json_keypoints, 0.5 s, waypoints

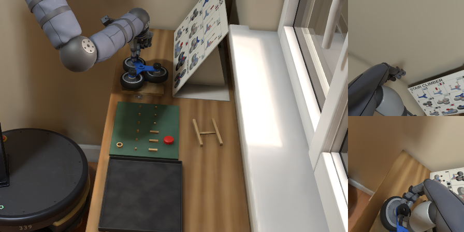R 426 -106 836, -1 -1 -100, 31 95 -1, 19, tips 15 30 124, 24 64 125, 6 63 125, -10 40 59, -21 40 54. L 610 -23 1313, 0 0 -100, -100 0 0, 96, tips 15 12 123, 21 -106 124, 4 -106 125, -13 -107 122, -28 -104 102. Camera 110 -1605 1815, 24 74 -63, 97 -24 8
{"right": {"points": [427.0, -105.2, 955.6, 419.7, -124.3, 835.8, 431.9, -87.4, 835.5], "thumb": [14.8, 29.8, 124.2], "index": [24.0, 64.1, 125.5], "middle": [6.4, 63.4, 124.6], "ring": [-9.8, 39.7, 59.3], "little": [-21.4, 39.8, 53.9]}, "left": {"points": [610.7, -23.4, 1432.7, 552.4, -23.4, 1312.9, 668.4, -23.3, 1312.6], "thumb": [15.0, 12.0, 123.1], "index": [21.1, -105.7, 124.2], "middle": [4.0, -106.2, 125.3], "ring": [-12.5, -106.9, 121.5], "little": [-28.1, -104.4, 102.2]}}

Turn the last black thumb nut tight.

{"right": {"points": [425.9, -105.5, 956.0, 413.8, -107.5, 836.0, 437.0, -102.1, 836.0], "thumb": [17.7, 43.9, 120.2], "index": [23.0, 55.2, 123.5], "middle": [6.3, 59.0, 122.8], "ring": [-9.8, 41.1, 56.5], "little": [-21.6, 41.6, 50.9]}, "left": {"points": [610.6, -22.9, 1432.8, 552.5, -22.9, 1312.8, 668.5, -22.7, 1312.7]}}
